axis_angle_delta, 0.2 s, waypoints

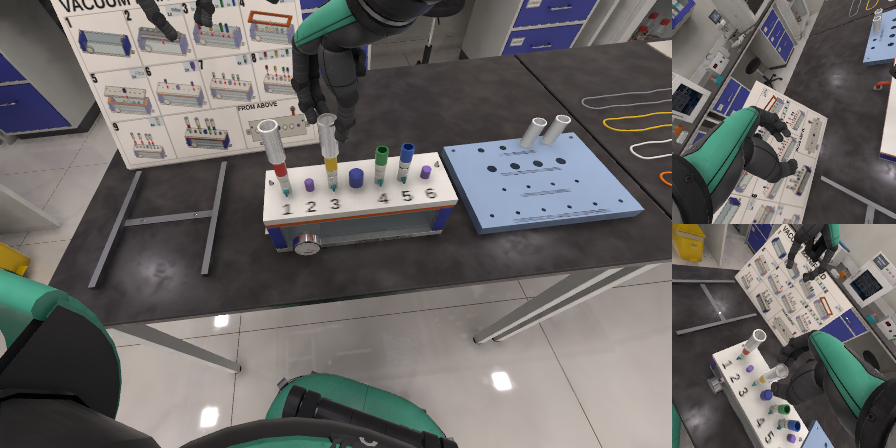R 419 125 1030, -1 3 -100, 61 79 2, 32, tips 15 23 125, 24 70 125, 6 70 125, -10 41 61, -22 39 55. L 507 351 1087, 0 0 -100, -94 34 0, 36, tips 15 -21 124, 24 -72 125, 7 -73 125, -10 -40 66, -22 -39 59. Base. Head 17 46. Camera 153 24 1231, 52 21 -83, 29 -96 -5

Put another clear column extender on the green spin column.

right position: 0.8 -1.1 2.3; rotation: 0.02 -0.04 -1.00 0.5; gripper: 3.3; thumb: 0.0 -0.1 0.0; index: 0.0 0.1 0.0; middle: 0.0 0.1 0.0; ring: 0.0 0.0 0.2; little: 0.1 0.0 0.3
left position: 0.0 0.0 0.0; gripper: 3.6; thumb: 0.0 0.0 0.0; index: 0.0 0.0 0.0; middle: 0.0 0.0 0.0; ring: 0.0 0.0 0.0; little: 0.0 0.0 0.0
